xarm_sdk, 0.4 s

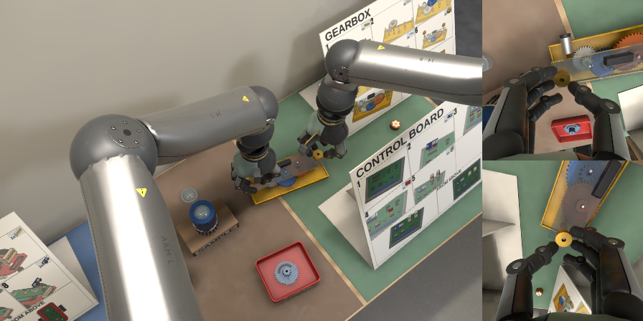R 586 -98 73, 0 0 -100, 81 59 0, 17, tips 0 -15 144, 23 19 147, 0 20 147, -23 7 143. L 551 79 73, -1 0 -100, -16 -99 0, 19, tips 0 17 144, 23 -17 147, 0 -20 146, -23 -6 143. Base. Camera 157 172 961, 45 -7 -89, -25 -97 -5
right.set_servo_cartesian([586.1, -98.4, 72.6, -180.0, -0.3, 126.1])
right.set_gripper_position(118)
right.move_thumb(0.0, -15.3, 143.9)
right.move_index(23.0, 19.4, 146.6)
right.move_middle(0.0, 19.8, 147.2)
right.move_ring(-23.0, 6.7, 142.6)
left.set_servo_cartesian([550.7, 78.6, 72.9, -180.0, 0.5, -9.2])
left.set_gripper_position(128)
left.move_thumb(0.0, 17.1, 143.9)
left.move_index(23.0, -17.2, 146.9)
left.move_middle(0.0, -19.6, 146.4)
left.move_ring(-23.0, -5.9, 142.7)
base.move(0.0, 0.0, 0.0)

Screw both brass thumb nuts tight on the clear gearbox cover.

right.set_servo_cartesian([590.2, -87.1, 73.8, -180.4, -0.1, 178.9])
right.set_gripper_position(232)
right.move_thumb(0.0, -26.7, 145.2)
right.move_index(23.0, 24.6, 146.7)
right.move_middle(0.0, 25.2, 147.2)
right.move_ring(-23.0, 23.3, 146.1)
left.set_servo_cartesian([553.0, 71.1, 73.3, -180.0, 0.2, 43.8])
left.set_gripper_position(236)
left.move_thumb(0.0, 26.7, 145.0)
left.move_index(23.0, -24.8, 146.9)
left.move_middle(0.0, -25.7, 146.4)
left.move_ring(-23.0, -23.5, 145.9)
base.move(0.0, 0.1, 0.0)
